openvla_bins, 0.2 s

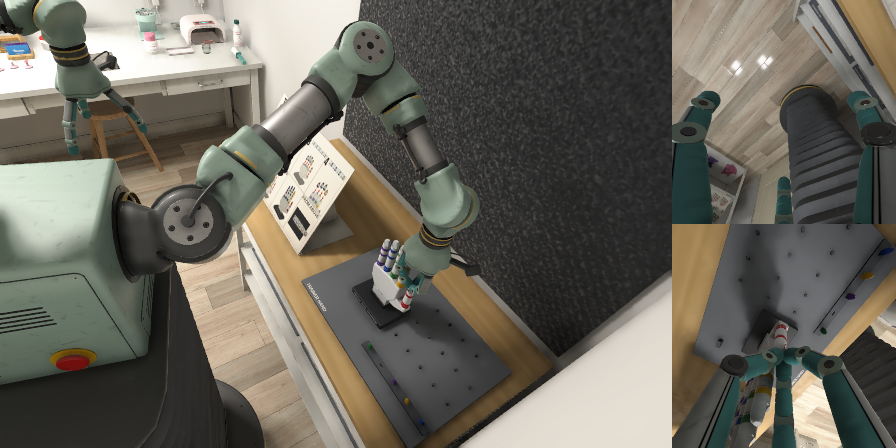R 167 130 786, -11 69 72, -85 31 -43, 0, tips 0 -8 146, 6 4 146, -6 3 146. L -517 -209 803, -11 69 71, 96 -12 26, 142, tips 0 82 147, 71 -41 147, -71 -41 147. Base. Camera 820, 11 -69 -71

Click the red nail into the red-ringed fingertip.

128 129 129 128 128 128 0 128 128 128 128 128 128 128 128 128 128 128 128 128 128 128 255 128 128 128 128 128 128 128 128 128 128 128 128
